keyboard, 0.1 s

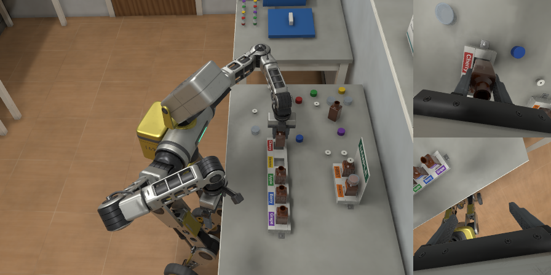R -58 1144 674, 0 100 0, -38 0 -93, 110. L 208 1376 1154, 0 100 0, 100 0 -9, 40. Base. Camera 1469, -6 76 64, 100 8 0

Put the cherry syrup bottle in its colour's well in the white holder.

L> x10
